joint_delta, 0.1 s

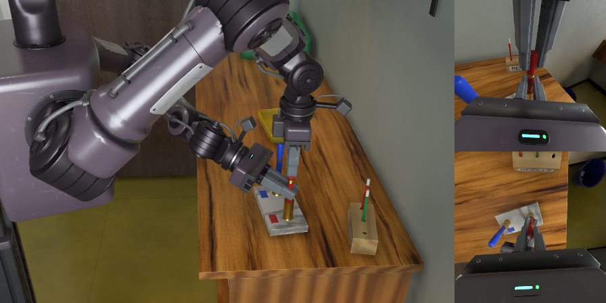R joints 135 12 -136 100 -48 38 -164, 491 -74 148, 0 0 -100, -37 -93 0, 13. L joints 56 41 -91 119 7 -37 63, 492 -76 91, 67 -65 -36, -70 -72 0, 11. Torso joints 653. Base. Camera 56 -864 740, 30 80 -53, 94 -34 1

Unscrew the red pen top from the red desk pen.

R509502502500496509498487 L500500501498499502501511
